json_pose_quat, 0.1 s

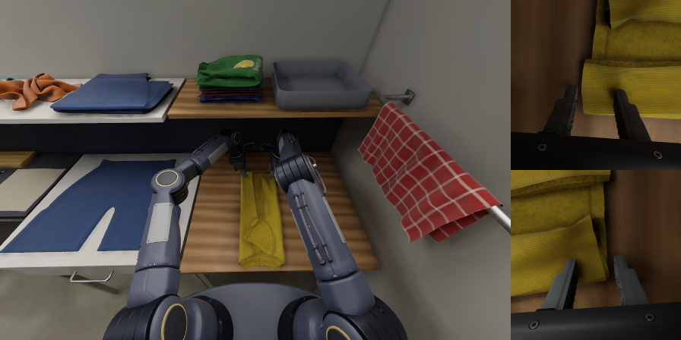R 661 -73 787, -1 25 -97, 100 0 -1, 37. L 667 52 787, 0 -25 -97, -100 0 0, 37. Base. Head 0 47. Camera 54 1 1466, 68 0 -73, 0 -100 0
{"right": {"position": [0.661, -0.073, 0.787], "rotation": [0.091, -0.701, -0.702, -0.085], "gripper": 0.037}, "left": {"position": [0.667, 0.052, 0.787], "rotation": [0.088, 0.703, -0.700, 0.087], "gripper": 0.037}, "base": [0.000, 0.000, 0.000], "head": [0.002, 0.821]}

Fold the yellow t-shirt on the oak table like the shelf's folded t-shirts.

{"right": {"position": [0.661, -0.074, 0.783]}, "left": {"position": [0.667, 0.052, 0.784]}}
